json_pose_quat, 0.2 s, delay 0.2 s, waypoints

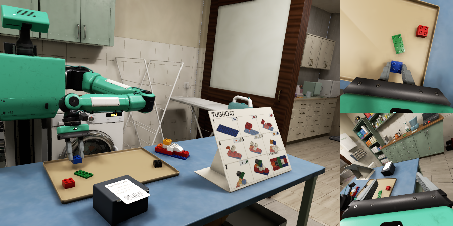R 570 -210 227, 83 48 -27, 39 -86 -33, 110. L 525 96 50, 34 1 -94, 2 -100 -1, 31. Base. Camera 1438 -189 431, -77 61 -20, 61 79 8
{"right": {"position": [0.570, -0.210, 0.227], "rotation": [0.257, -0.793, -0.070, -0.548], "gripper": 0.110}, "left": {"position": [0.525, 0.096, 0.050], "rotation": [0.005, -0.985, -0.011, -0.174], "gripper": 0.031}, "base": [0.000, 0.000, 0.000]}

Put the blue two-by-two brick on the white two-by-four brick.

{"right": {"rotation": [0.256, -0.793, -0.070, -0.549]}, "left": {"position": [0.532, 0.168, 0.079], "rotation": [0.005, -0.985, -0.014, -0.174], "gripper": 0.000}, "base": [0.001, 0.000, -0.001]}
